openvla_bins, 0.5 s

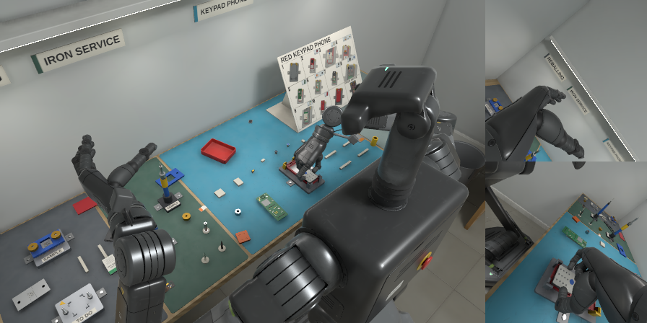R 224 52 1241, 2 75 66, -77 44 -47, 23, tips 16 20 107, 17 72 108, 6 45 62, -10 42 56, -22 42 50. L -222 -28 649, 12 -75 65, 99 9 -8, 96, tips 15 12 123, 21 -106 124, 4 -106 125, -13 -107 122, -28 -104 102. Base. Camera 1743, 1 -70 -71

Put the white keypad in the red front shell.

128 130 130 128 129 128 21 128 128 128 128 128 128 128 128 128 128 128 128 128 128 128 128 128 128 128 128 128 255 128 128 128 128 128 128 128 128 128 128 128 128 128 128 128 128 128 128
